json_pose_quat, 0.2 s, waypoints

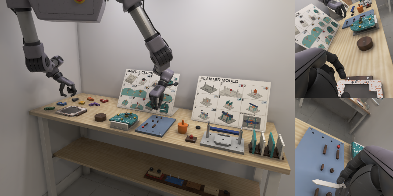R 211 -432 82, 0 -1 -100, -63 77 0, 8, tips 15 35 124, 21 57 126, 5 60 125, -12 43 55, -28 40 51. L 366 133 115, -14 -4 -99, 0 100 -4, 14, tips 15 -26 109, 23 -67 110, 5 -43 74, -11 -40 66, -27 -38 59. Base. Camera -1008 -210 511, 95 -12 -28, -12 -99 2
{"right": {"position": [0.211, -0.432, 0.082], "rotation": [0.003, 0.336, -0.942, 0.002], "gripper": 0.008, "thumb": [0.015, 0.035, 0.124], "index": [0.021, 0.057, 0.126], "middle": [0.005, 0.060, 0.125], "ring": [-0.012, 0.043, 0.055], "little": [-0.028, 0.040, 0.051]}, "left": {"position": [0.366, 0.133, 0.115], "rotation": [0.072, -0.002, -0.997, 0.021], "gripper": 0.014, "thumb": [0.015, -0.026, 0.109], "index": [0.023, -0.067, 0.110], "middle": [0.005, -0.043, 0.074], "ring": [-0.011, -0.040, 0.066], "little": [-0.027, -0.038, 0.059]}, "base": [0.000, 0.000, 0.000]}

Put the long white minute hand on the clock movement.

{"right": {"position": [0.210, -0.432, 0.082], "gripper": 0.000, "thumb": [0.015, 0.044, 0.121], "index": [0.021, 0.051, 0.124], "middle": [0.005, 0.056, 0.123], "ring": [-0.012, 0.042, 0.056], "little": [-0.027, 0.040, 0.051]}, "left": {"position": [0.365, 0.134, 0.115], "thumb": [0.016, -0.026, 0.109], "middle": [0.005, -0.043, 0.073], "ring": [-0.012, -0.040, 0.065]}, "base": [-0.016, 0.009, -0.002]}
